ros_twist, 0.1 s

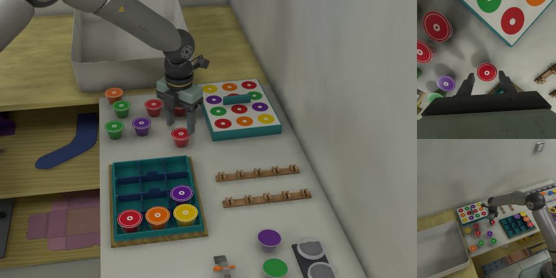R 589 184 61, 0 0 -100, 71 -71 0, 55. Camera 471 -909 843, 14 79 -60, 99 -17 1

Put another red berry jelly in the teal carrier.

twist: {linear: {x: -0.001, y: -0.004, z: -0.048}, angular: {x: 0.00, y: 0.00, z: 0.00}}
gripper: {position: 0.055}
